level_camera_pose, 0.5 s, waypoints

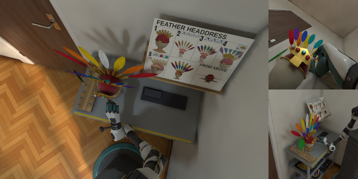R -123 984 228, 2 -3 100, -22 -98 -2, 6, tips 17 32 106, 18 61 108, 7 45 63, -10 43 56, -22 42 51. Base. Camera 1171, 1 96 28, 100 -1 0
R469746307502497600478402498006t500500500i500500500m500500500r500500500l500500500 B500500500

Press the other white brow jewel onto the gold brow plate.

R470746309500495600478403495000t500504498i501494497
